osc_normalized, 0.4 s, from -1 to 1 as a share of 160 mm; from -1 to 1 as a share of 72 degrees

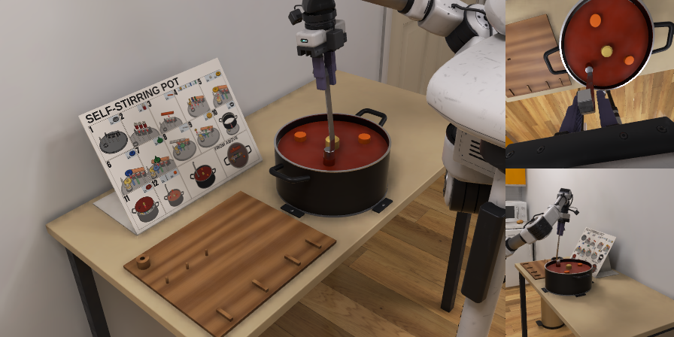R 609 18 314, -14 -1 -99, 14 -99 -1, 24. Base. Camera -193 831 835, 67 -50 -54, -63 -78 -6

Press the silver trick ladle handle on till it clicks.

[0.381, 0.049, 0.101, 0.000, 0.000, 0.000, -0.16, 0.000, 0.000, 0.000]
